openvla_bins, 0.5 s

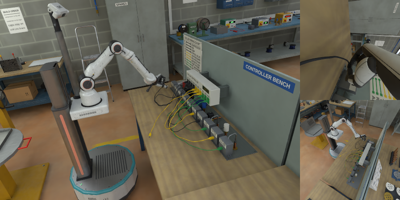R 165 -134 2056, 83 38 41, -23 -44 87, 2, tips 22 50 154, 26 83 157, 9 64 89, -14 61 79, -32 60 72. Base. Camera 912, -11 -88 -47

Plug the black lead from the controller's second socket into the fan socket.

156 139 121 129 128 127 0 128 128 128 128 128 128 128 128 128 128 128 128 128 128 128 128 128 128
